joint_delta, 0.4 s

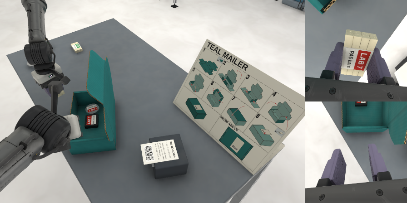R joints 86 58 -109 117 101 -41 -45, 437 -185 251, 2 58 -82, 100 4 5, 40. L joints 68 42 -111 120 55 -70 33, 344 164 99, 0 0 -100, -83 -56 0, 40. Torso joints 570. Base. Camera 575 -587 751, 16 66 -73, 97 -23 0

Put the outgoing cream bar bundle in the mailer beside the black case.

R500500500500500500499500 L548341506387586499310495 B500500500
